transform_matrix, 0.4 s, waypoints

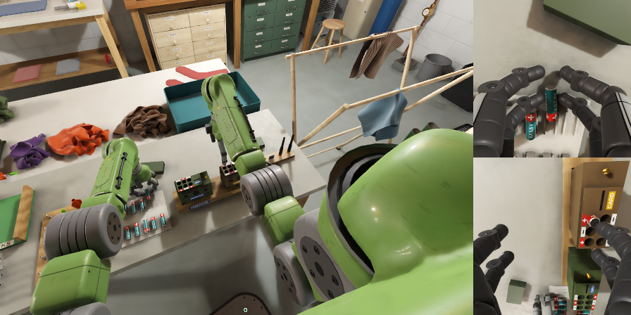R 566 -287 1007, 0 0 -100, -98 18 0, 100, tips 18 -58 147, 18 58 147, -18 58 146, -18 -58 146. L 660 17 871, 11 -1 -99, -12 -99 0, 16, tips 18 16 147, 18 -16 147, -18 -16 147, -18 16 147. Base. Camera 97 -42 1623, 52 -34 -78, -54 -84 0
right matrix: -0.175 -0.985 -0.001 0.566 -0.985 0.175 -0.002 -0.287 0.002 0.001 -1.000 1.007; gripper: 0.100; thumb: 0.018 -0.058 0.147; index: 0.018 0.058 0.147; middle: -0.018 0.058 0.146; ring: -0.018 -0.058 0.146
left matrix: 0.987 -0.117 0.108 0.660 -0.116 -0.993 -0.012 0.017 0.109 -0.001 -0.994 0.871; gripper: 0.016; thumb: 0.018 0.016 0.147; index: 0.018 -0.016 0.147; middle: -0.018 -0.016 0.147; ring: -0.018 0.016 0.147
base: 0.000 0.000 0.000

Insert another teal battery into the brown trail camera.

right matrix: -0.175 -0.985 -0.003 0.567 -0.985 0.175 -0.001 -0.288 0.002 0.003 -1.000 1.004; middle: -0.018 0.058 0.147
left matrix: 0.988 -0.116 0.106 0.660 -0.115 -0.993 -0.012 0.018 0.107 -0.001 -0.994 0.870; index: 0.018 -0.015 0.147; middle: -0.018 -0.015 0.147
